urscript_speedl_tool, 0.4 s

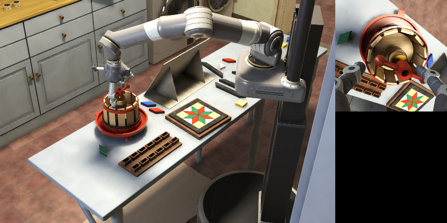R -213 1154 1745, 3 99 13, 21 -14 97, 102, tips 0 -64 176, 30 125 157, 0 61 178, -30 122 159. Base. Camera 2147, 0 58 81, 100 -1 0

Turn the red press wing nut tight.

speedl(in_tool([-0.093, -0.098, -0.012, 0.00, 0.04, -0.26]), a=5)
rq_move(79)
set_thumb([0.000, 0.000, 0.000])
set_index([0.000, 0.000, 0.000])
set_middle([0.000, 0.003, 0.000])
set_ring([0.000, 0.000, 0.000])
set_base([0.000, 0.000, 0.000])
